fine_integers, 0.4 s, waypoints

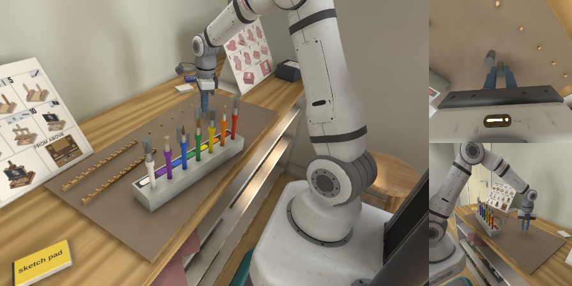R 544 -207 57, 0 0 -100, 68 -74 0, 18. Base. Camera 111 499 502, 38 -71 -59, -86 -50 5
54393,-20725,5667,29237,11404,-17,1783,0,0,0

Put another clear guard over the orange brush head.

47560,-13794,17333,30092,9016,-31,1504,12,2,0
